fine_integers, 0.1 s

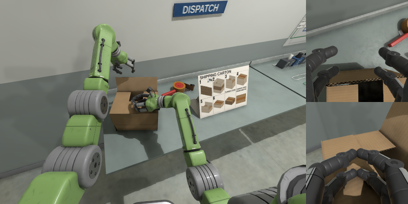R 583 61 219, 38 85 -36, 92 -40 1, 0, tips 18 -7 146, 18 6 146, -18 6 146, -18 -7 146. L 782 109 310, 43 -20 -88, -13 -98 16, 63, tips 19 41 147, 18 -38 147, -18 -38 147, -18 38 147. Base. Camera 112 -6 700, 70 -5 -72, -7 -100 0
58260,6093,21907,-18193,-11984,-12613,0,1812,-658,14565,1842,646,14632,-1842,600,14578,-1842,-720,14558,78191,10893,30964,28770,-1421,6675,6340,1856,4117,14673,1842,-3823,14674,-1842,-3755,14674,-1842,3780,14693,0,0,0

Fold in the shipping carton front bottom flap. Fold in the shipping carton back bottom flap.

58255,6113,20479,-18348,-12021,-12381,0,1811,-436,14459,1842,269,14471,-1842,233,14414,-1842,-325,14405,80007,11469,26386,28685,-1399,6930,5500,1856,3817,14673,1842,-3723,14674,-1842,-3655,14674,-1842,3679,14694,0,-8,2
